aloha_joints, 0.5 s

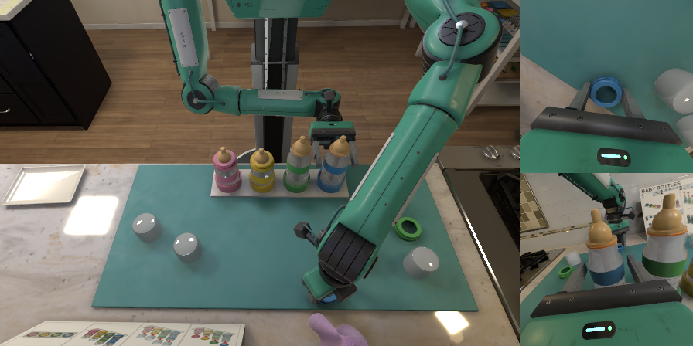R joints 18 -1 -84 89 -70 -84 -92, 453 144 107, 100 0 -3, 0 -100 0, 77. L joints 78 7 -117 45 -79 61 -112, 732 97 21, 0 0 -100, -50 87 0, 58. Torso joints 856. Base. Camera 905 -28 668, -60 -3 -80, -2 100 -2
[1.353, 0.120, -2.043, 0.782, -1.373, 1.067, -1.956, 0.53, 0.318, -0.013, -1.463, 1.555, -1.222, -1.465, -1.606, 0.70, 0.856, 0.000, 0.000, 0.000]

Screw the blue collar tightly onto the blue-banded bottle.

[1.353, 0.121, -2.043, 0.782, -1.374, 1.067, -1.956, 0.45, 0.319, -0.014, -1.460, 1.554, -1.218, -1.463, -1.608, 0.46, 0.856, 0.000, 0.000, 0.000]
